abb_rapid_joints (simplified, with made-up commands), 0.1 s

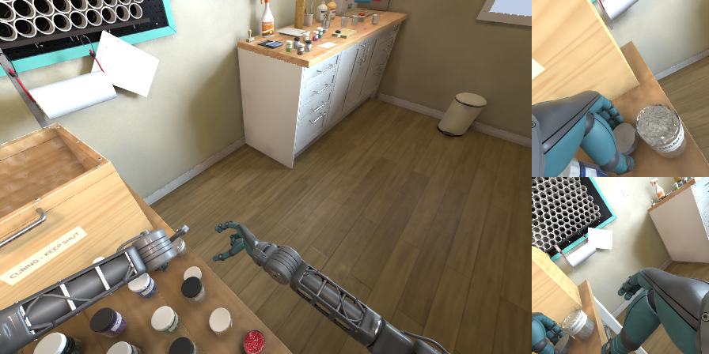R joints 21 19 -40 90 30 -22 74, 609 22 41, 21 90 -38, 97 -23 0, 81, tips 15 -1 124, 24 95 126, 7 95 126, -10 40 66. L joints 79 34 -102 88 45 -83 111, 614 214 15, 0 0 -100, -69 -73 0, 56, tips 13 -12 124, 21 -86 125, 4 -79 125, -10 -43 56. Torso joints 428. Base. Camera 238 -22 677, 67 -19 -71, -28 -96 0
T_ROB_R: MoveAbsJ [21.2,19.2,-39.6,89.7,29.8,-22.3,74.3], v10, fine, tool0;
T_ROB_R: g_MoveTo 81.0;
T_ROB_R: Set_thumb [14.9,-1.4,124.1];
T_ROB_R: Set_index [24.0,94.6,125.5];
T_ROB_R: Set_middle [6.6,94.6,125.7];
T_ROB_R: Set_ring [-9.9,40.0,65.5];
T_ROB_L: MoveAbsJ [79.1,34.2,-101.8,87.6,44.9,-82.9,110.5], v10, fine, tool0;
T_ROB_L: g_MoveTo 55.6;
T_ROB_L: Set_thumb [12.6,-11.9,124.2];
T_ROB_L: Set_index [21.3,-85.7,125.5];
T_ROB_L: Set_middle [4.2,-79.3,125.4];
T_ROB_L: Set_ring [-10.4,-43.0,55.6];
Set_torso [428.0];
Set_base [0.0,0.0,0.0];

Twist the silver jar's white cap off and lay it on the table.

T_ROB_R: g_MoveTo 81.1;
T_ROB_R: Set_thumb [15.0,-1.2,124.1];
T_ROB_R: Set_index [23.9,94.7,125.5];
T_ROB_R: Set_middle [6.5,94.7,125.6];
T_ROB_R: Set_ring [-9.8,39.8,65.8];
T_ROB_L: MoveAbsJ [79.2,34.2,-101.7,87.8,45.0,-83.1,110.5], v10, fine, tool0;
T_ROB_L: g_MoveTo 56.3;
T_ROB_L: Set_thumb [13.7,-10.0,124.2];
T_ROB_L: Set_index [21.7,-85.0,125.5];
T_ROB_L: Set_middle [4.8,-82.1,125.3];
T_ROB_L: Set_ring [-10.4,-41.6,60.6];
Set_base [-0.1,0.0,0.0];
